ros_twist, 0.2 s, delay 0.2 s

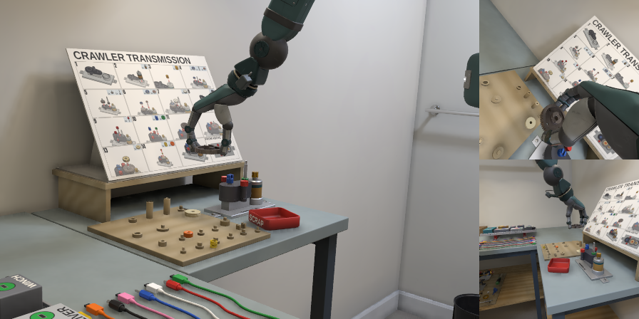R 644 -12 161, 3 0 -100, 100 -5 3, 50, tips 16 12 124, 24 77 125, 7 77 125. Base. Camera 125 1036 336, 39 -91 -17, -92 -40 5

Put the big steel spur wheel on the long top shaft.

twist: {linear: {x: -0.038, y: -0.201, z: -0.039}, angular: {x: 0.03, y: 0.00, z: -0.36}}
gripper: {position: 0.036}
thumb: {thumb_x: 0.000, thumb_y: 0.000, thumb_z: 0.000}
index: {index_x: 0.000, index_y: 0.000, index_z: 0.000}
middle: {middle_x: 0.000, middle_y: 0.000, middle_z: 0.000}
cmd_vel: {linear: {x: 0.000, y: 0.000}, angular: {z: 0.00}}
